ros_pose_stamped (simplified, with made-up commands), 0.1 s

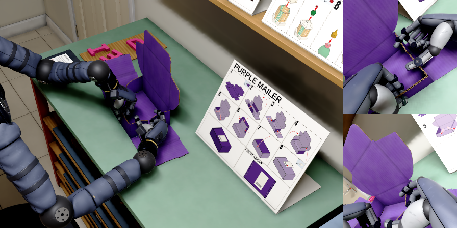R 558 -114 71, -2 99 -14, 100 3 6, 37, tips 22 12 125, 15 84 125, 6 44 74, -10 40 66, -22 39 60. L 493 -56 49, -19 -1 -98, -98 0 19, 0, tips 15 -34 123, 21 -45 122, 3 -46 122, -12 -46 120, -28 -49 109. Base. Camera 96 -1261 1182, 33 67 -67, 90 -44 -1
right_pose: {position: {x: 0.5583, y: -0.1139, z: 0.0714}, orientation: {x: -0.510, y: -0.555, z: -0.473, w: 0.455}}
right_gripper: {position: 0.0370}
right_thumb: {thumb_x: 0.0224, thumb_y: 0.0117, thumb_z: 0.1249}
right_index: {index_x: 0.0152, index_y: 0.0839, index_z: 0.1255}
right_middle: {middle_x: 0.0061, middle_y: 0.0436, middle_z: 0.0741}
right_ring: {ring_x: -0.0097, ring_y: 0.0400, ring_z: 0.0659}
right_little: {little_x: -0.0217, little_y: 0.0388, little_z: 0.0597}
left_pose: {position: {x: 0.4927, y: -0.0558, z: 0.0492}, orientation: {x: 0.705, y: -0.702, z: -0.065, w: 0.072}}
left_gripper: {position: 0.0000}
left_thumb: {thumb_x: 0.0153, thumb_y: -0.0340, thumb_z: 0.1232}
left_index: {index_x: 0.0207, index_y: -0.0454, index_z: 0.1223}
left_middle: {middle_x: 0.0031, middle_y: -0.0464, middle_z: 0.1224}
left_ring: {ring_x: -0.0119, ring_y: -0.0459, ring_z: 0.1200}
left_little: {little_x: -0.0278, little_y: -0.0494, little_z: 0.1093}
base: {forward: 0.0000, left: 0.0000, turn_left: 0.000}

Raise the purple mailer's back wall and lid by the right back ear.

right_pose: {position: {x: 0.5601, y: -0.1142, z: 0.0598}, orientation: {x: -0.513, y: -0.554, z: -0.470, w: 0.457}}
right_gripper: {position: 0.0424}
right_thumb: {thumb_x: 0.0064, thumb_y: 0.0067, thumb_z: 0.1229}
right_index: {index_x: 0.0133, index_y: 0.0849, index_z: 0.1251}
right_middle: {middle_x: 0.0061, middle_y: 0.0436, middle_z: 0.0742}
right_ring: {ring_x: -0.0098, ring_y: 0.0401, ring_z: 0.0657}
right_little: {little_x: -0.0215, little_y: 0.0388, little_z: 0.0597}
left_pose: {position: {x: 0.4915, y: -0.0563, z: 0.0380}, orientation: {x: 0.709, y: -0.699, z: -0.066, w: 0.068}}
left_thumb: {thumb_x: 0.0162, thumb_y: -0.0450, thumb_z: 0.1202}
left_index: {index_x: 0.0206, index_y: -0.0414, index_z: 0.1203}
left_middle: {middle_x: 0.0041, middle_y: -0.0444, middle_z: 0.1214}
left_ring: {ring_x: -0.0119, ring_y: -0.0449, ring_z: 0.1200}
left_little: {little_x: -0.0279, little_y: -0.0497, little_z: 0.1092}
